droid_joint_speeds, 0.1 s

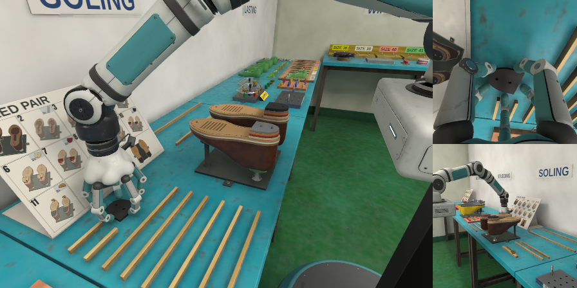R joints -24 66 63 0 51 -114, 679 281 819, 0 0 -100, -75 67 0, 63, tips 0 -39 147, 37 -12 147, 23 32 147, -23 32 147, -37 -13 146. Torso joints 719. Base. Camera 293 574 1209, 36 -80 -48, -92 -40 -1

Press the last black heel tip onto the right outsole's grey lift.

[0.00, -0.01, 0.01, 0.00, 0.00, 0.00, 0.60, 0.000, 0.000, 0.000, 0.000, 0.000, 0.000, 0.000, 0.000, 0.000, 0.000, 0.000, 0.000, 0.000, 0.000, 0.000, 0.000, 0.000, 0.000, 0.00]
